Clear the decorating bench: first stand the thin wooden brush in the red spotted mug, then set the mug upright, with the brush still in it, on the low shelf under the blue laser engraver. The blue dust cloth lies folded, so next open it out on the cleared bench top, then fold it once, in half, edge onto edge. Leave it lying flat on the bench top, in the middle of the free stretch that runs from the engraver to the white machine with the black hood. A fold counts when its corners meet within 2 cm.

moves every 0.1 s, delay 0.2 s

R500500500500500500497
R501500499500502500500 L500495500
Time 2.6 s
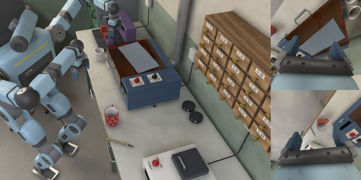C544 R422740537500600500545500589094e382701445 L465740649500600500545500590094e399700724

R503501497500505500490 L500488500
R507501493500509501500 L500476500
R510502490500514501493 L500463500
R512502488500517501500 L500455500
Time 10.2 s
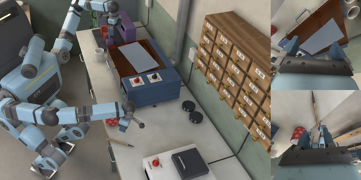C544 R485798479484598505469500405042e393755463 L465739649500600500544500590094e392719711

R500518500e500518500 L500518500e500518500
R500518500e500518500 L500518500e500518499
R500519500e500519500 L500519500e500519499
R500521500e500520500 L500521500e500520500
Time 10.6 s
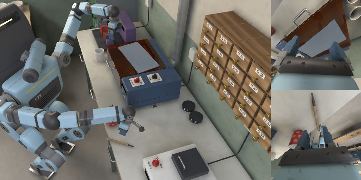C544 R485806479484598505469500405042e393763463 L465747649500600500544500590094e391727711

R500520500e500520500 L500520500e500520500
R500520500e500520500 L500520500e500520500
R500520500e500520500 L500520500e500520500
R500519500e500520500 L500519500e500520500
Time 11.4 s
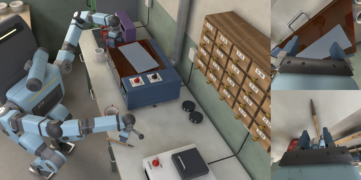C544 R485824479484598505469500405042e393781463 L465765649500600500544500590094e391745711

R500513500e500515501 L500513500e499515498
R500509500e500510501 L500508500e499510499
Re500505500 L500504500
hold
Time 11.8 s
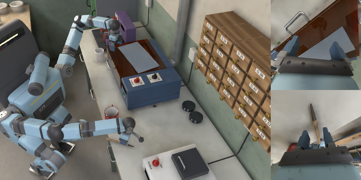C544 R485830479484598505469500405042e393787463 L465771649500600500545500590094e391752711

hold
R500502500
hold
hold
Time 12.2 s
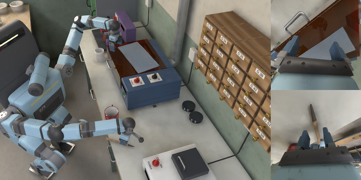C544 R485830479484598505469500405042e393788463 L465771649500600500544500590094e391752711

R500501499
R501503499
R501506499
R501506500
R501505499500501500500
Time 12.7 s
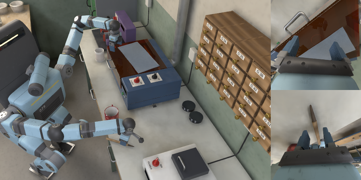C544 R485831478484598505469500405042e393789463 L465771649500600500544500590094e391752711

R501505499
R501506499
R501506500
R500506500
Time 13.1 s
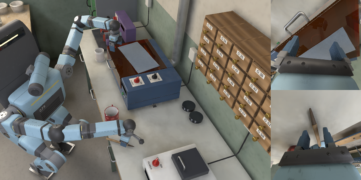C544 R485833478484598506468500405042e394790463 L465771649500600500544500590094e391752711

R500506500
R500505500
R500505500
R500506500
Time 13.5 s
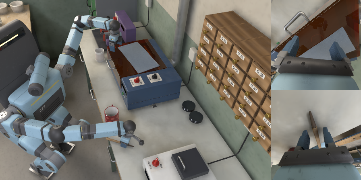C544 R486836478484598506468500405042e394791463 L465771649500600500544500590094e391752711

R500506500
R500506500
R500500500
hold
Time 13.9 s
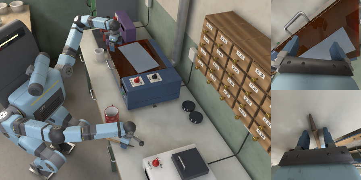C544 R486838478484599505468500405042e394792462 L465771649500600500544500590094e391752711

hold
hold
hold
hold
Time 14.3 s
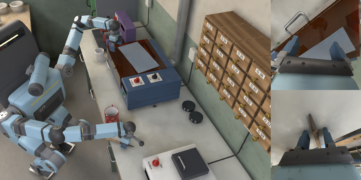C544 R486838478484598506468500405042e394792462 L465771649500600500544500590094e391752711

hold
R500499500500500500460
R500499500500500500460
R500500500500500500460
R500500500500500500461
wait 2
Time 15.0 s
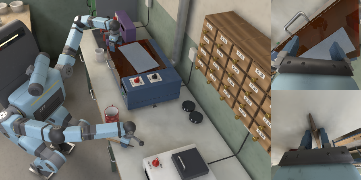C544 R486837478484598506468500405013e394792463 L465771649500600500544500590094e391752711

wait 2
R500492500
R500482501
R500471503499500498500
R499463507498500495500
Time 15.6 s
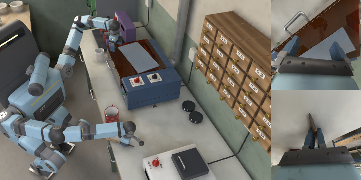C544 R486835478484598506468500405013e394790463 L465771649500600500544500590094e391752711

R499459514497500490500
R499461520495500485500
R498462522495500483500
R498462522495500483500
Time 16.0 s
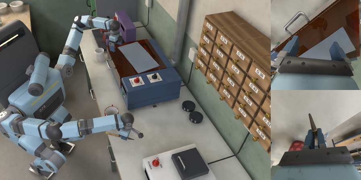C544 R485819483495600502468500405013e389778460 L465771649500600500544500590094e391752711

R498462523495500483500
R498462523494499483500
R497464523494499483500
R497468522495500483500
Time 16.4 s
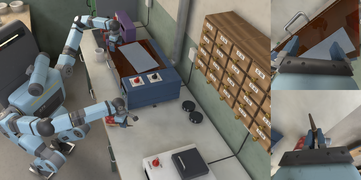C544 R484802493522597493468501405013e381765458 L465771649500600500544500590094e391752711

R495472522495500483500e483473503
R494475522494499483500
R492478521494499483500
R491482520495500483500
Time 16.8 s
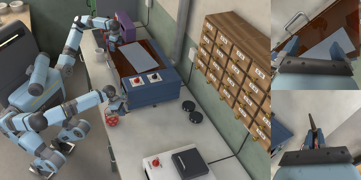C544 R482788503547587485469501405013e374753459 L465771649500600500544500590094e391752711

R490485520495500483500
R489487521494500483500
R489488520494500483500
R489489519494500485500
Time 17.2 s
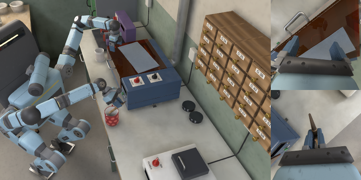C544 R478780512568570479470501405013e367744461 L465771649500600500544500590094e391752711

R491492515496500488500
R494495510497499492500
R498498505499499496500
R500499501500500499500
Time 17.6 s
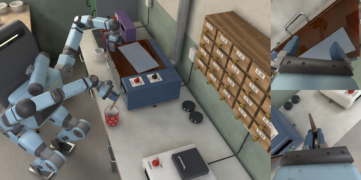C544 R474776520582552474470500405013e362738465 L465771649500600500544500590094e391752711

hold
hold
R499508501
R498518501e502501502
R497530502
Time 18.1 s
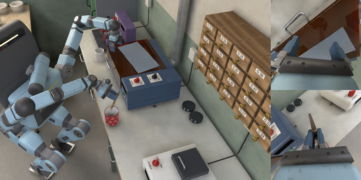C544 R473776520583550474470500405013e363738465 L465771649500600500544500590094e391752711

R495538502
R495540502500501500500
R496536502e509507502
R496530502e508506502
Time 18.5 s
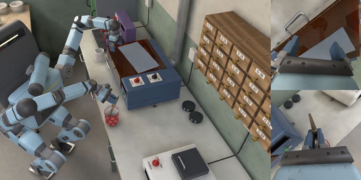C544 R472790521583550474470500405013e366741465 L465771649500600500544500590094e391752711

R497524501500500500511e507506500
R498519500e506505500
R499512500500500500522e504504501
hold
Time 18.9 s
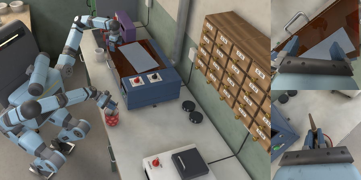C544 R470803522583550474470500405024e369743465 L465771649500600500544500590094e391752711

R500501500
hold
hold
hold
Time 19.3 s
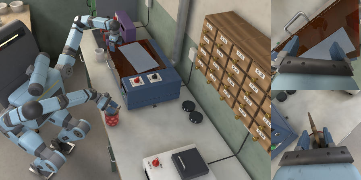C544 R470805522583550474470500405042e369744465 L465771649500600500544500590094e391752711

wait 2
Re502504497
Re505511490
Re508517486
R500500500e507517486
R496497501e502508491
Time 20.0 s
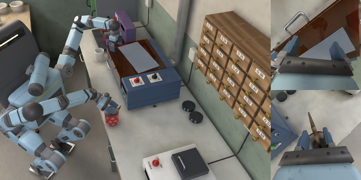C544 R470805522583550474470500405042e371748462 L465771649500600500544500590094e391752711

R491494503
R484490506
R479488508
R478488510501504502500
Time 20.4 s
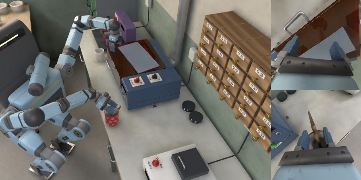C544 R467803523583550474470500405042e370749459 L465771649500600500544500590094e391752711

R481490513503507503500
R485494517505510504500e501491518
R487497518506513505500
R488498519506515505500
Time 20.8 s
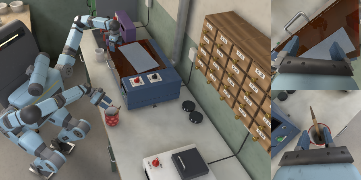C544 R458798528579553469463502407042e369744463 L465771649500600500544500590094e391752711

R488498519506515506500
R488499519506515506500
R490500517506515505500
R494502516505515505500
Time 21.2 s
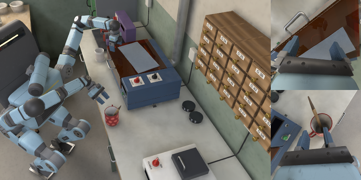C544 R452797536566563458442506418042e372743474 L465771649500600500544500590094e391752711

R497504514504516505500
R500506513504516504500
R504509511504516504500
R508511509503516504500
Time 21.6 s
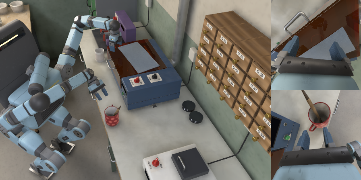C544 R450798543549571449424507435042e377745484 L465771649500600500544500590094e391752711

R510513507502516503500
R511514507502516503500
R512515506502517503500
R513515506502517503500
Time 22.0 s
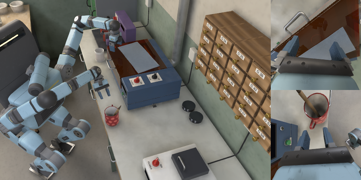C544 R453803547532575442410505457042e384751494 L465771649500600500544500590094e391752711

R513515505502515503500
R510517500501512503500
R507519494501508502500
R504517491
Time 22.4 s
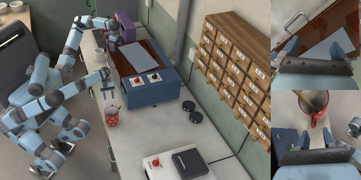C544 R459810549513578439402501480042e390760502 L465771649500600500544500590094e391752711

R502512492
R501506495
hold
hold
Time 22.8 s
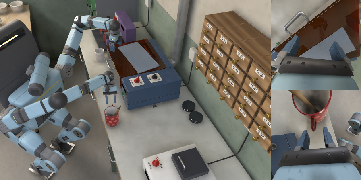C544 R461817546509579439401500485042e391762500 L465771649500600500544500590094e391752711

hold
R501503497500501500500
R503506493500503500500
R506510488500504499500
R507513486500505499492
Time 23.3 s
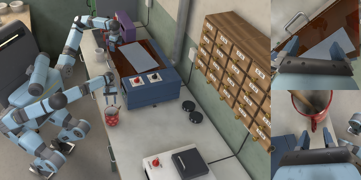C544 R461818545508579439401500486042e392763499 L465771649500600500544500590094e391752711

R505513488500505500500
R503511492500504500500
R501506496
hold
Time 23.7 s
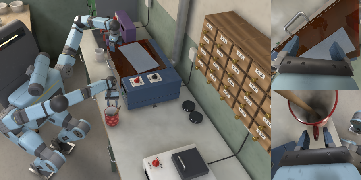C544 R464823539504579439400500493034e393767497 L465771649500600500544500590094e391752711

R500500500
R500500500500500500466
hold
hold
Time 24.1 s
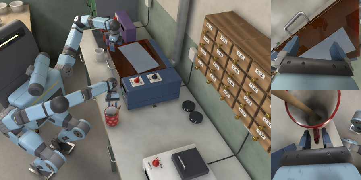C544 R464824539504579439400501494024e393767497 L465771649500600500544500590094e391752711

R501500500
hold
hold
hold
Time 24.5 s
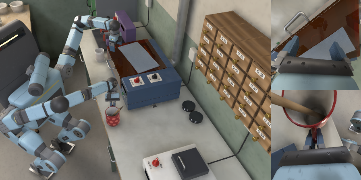C544 R464824539504579439400500495009e393767497 L465771649500600500544500590094e391752711

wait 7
R500493500500499500500
R500486500500498500500
R496482499499496500500
R491482499498492500500
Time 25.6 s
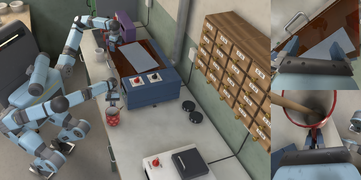C544 R464822539504579439400500494009e393766497 L465771649500600500544500590094e391752711

R485489497498487500500
R481496496498483500500
R479498495499482500500e486482477
R478499496499483500500e486484477
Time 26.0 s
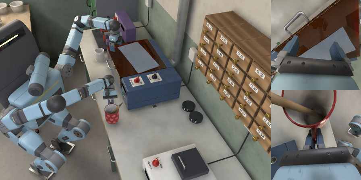C544 R459817538514579440403500478009e388759490 L465771649500600500544500590094e391752711

R479499496499483500500e486487478
R479499497499482500500e486489477
R479498496499482500500e486490477
R479499496499483500500e486491477
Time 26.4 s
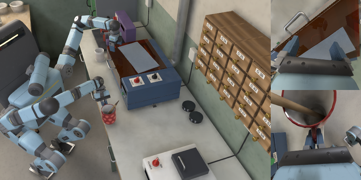C544 R450817536530579446413500451009e382753479 L465771649500600500544500590094e391752711

R480500496499483500500e486493477
R481499495499482500500e485495476
R482498493499482500500e485496474
R483499492499482499500e485498473
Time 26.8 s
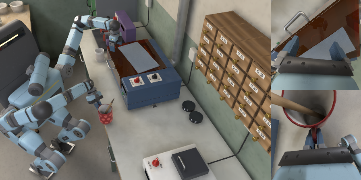C544 R441818534543579457430500429009e376751468 L465771649500600500544500590094e391752711

R484499492499482499500e484499473
R484499492499483500500e483501473
R485499491499483499500e483503472
R485499491499483499500e483504471
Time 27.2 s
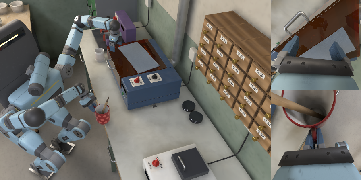C544 R433818530554579471453499412009e369751455 L465771649500600500544500590094e391752711

R484499491500483500500e481505471
R484499491500482500500e480507470
R485499491499482499500e480509471
R487499491500483499500e480510472
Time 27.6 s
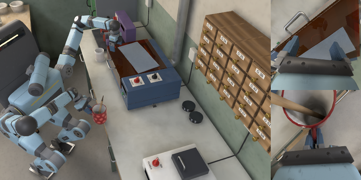C544 R426818526559579487479499402009e361754442 L465771649500600500544500590094e391752711

R488499491500483499500e480512473
R489499491500482499500e479512474
R490499491500482499500e479514475
R492499491500483499500e480515476
